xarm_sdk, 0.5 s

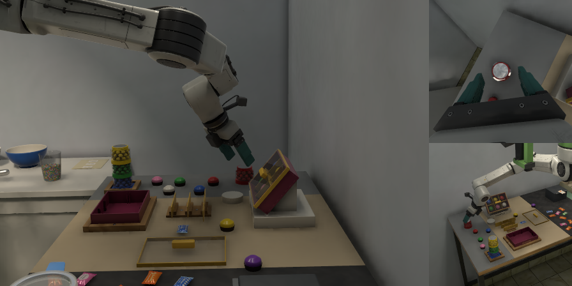R 819 355 76, 44 32 -84, 59 -81 0, 74. Base. Camera 763 -892 403, -1 97 -22, 100 0 -3
arm.set_servo_cartesian([819.5, 354.9, 75.6, 179.8, -33.0, 36.0])
arm.set_gripper_position(673)
base.move(0.0, 0.0, 0.0)

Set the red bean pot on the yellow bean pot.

arm.set_servo_cartesian([831.2, 364.0, 46.2, 179.8, -33.0, 35.9])
